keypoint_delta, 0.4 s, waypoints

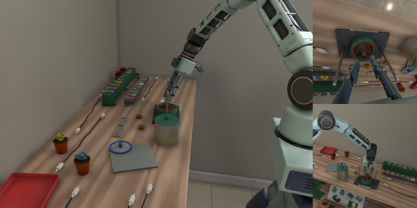R 70 434 1094, -39 91 -12, 29 -1 -96, 34. Base. Camera 1391, 1 40 92, 100 -3 0

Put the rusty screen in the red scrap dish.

R502534500500500499500500499 B500500500
